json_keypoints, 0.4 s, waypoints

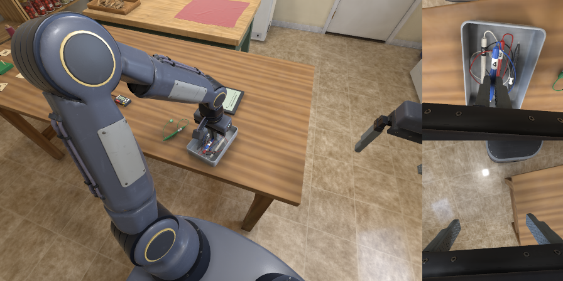R 403 -208 262, 0 0 -100, 0 100 0, 110. L 422 215 62, 14 -1 -99, 8 100 0, 7. Camera 37 33 624, 52 26 -81, 45 -89 0
{"right": {"points": [403.3, -207.6, 382.2, 403.1, -272.7, 262.3, 402.9, -142.7, 262.2]}, "left": {"points": [404.5, 215.5, 180.4, 423.1, 228.1, 61.7, 420.8, 200.9, 61.6]}}

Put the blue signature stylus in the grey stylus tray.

{"right": {"points": [403.2, -207.8, 382.1, 403.2, -272.8, 262.1, 403.0, -142.8, 262.1]}, "left": {"points": [399.0, 212.0, 151.5, 416.9, 220.8, 32.8, 415.3, 200.9, 32.7]}}
